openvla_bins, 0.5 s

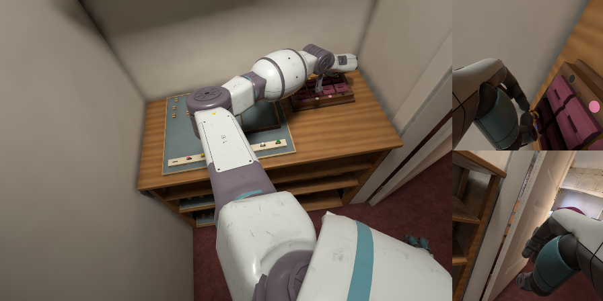R 629 342 828, 32 -5 95, 47 -86 -20, 30, tips 21 33 154, 30 83 155, 6 83 154. L 471 -331 979, 25 -9 96, -95 19 26, 0, tips 25 -43 133, 27 -69 135, 9 -54 84. Base. Camera 1604, -18 -52 -83

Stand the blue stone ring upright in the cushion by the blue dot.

128 128 128 128 128 128 64 128 128 128 128 128 128 128 128 128 129 132 133 128 128 128 0 128 128 128 128 128 128 128 128 128 128 128 128
